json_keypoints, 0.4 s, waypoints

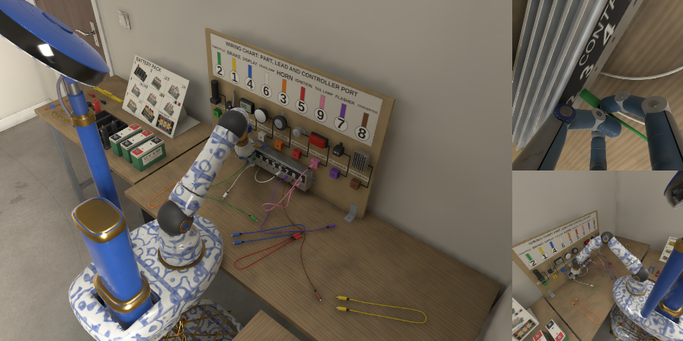R 613 189 66, 37 1 -93, -93 -1 -37, 12, tips 0 19 114, 9 7 135, -9 7 135. Base. Camera -415 -755 1236, 56 50 -66, 67 -74 1
{"arm": {"points": [568.8, 188.6, 177.2, 627.9, 189.6, 71.6, 598.6, 189.2, 59.9], "thumb": [0.0, 18.7, 114.0], "index": [9.3, 6.8, 134.9], "middle": [-9.0, 6.5, 134.9]}, "base": [0.0, 0.0, 0.000]}

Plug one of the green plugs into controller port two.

{"arm": {"points": [527.8, 183.0, 232.6, 592.5, 182.2, 129.0, 550.4, 182.5, 112.6], "thumb": [0.0, -21.2, 133.1], "index": [17.2, 9.6, 132.1], "middle": [-17.0, 9.4, 132.1]}, "base": [0.2, 0.0, 0.000]}
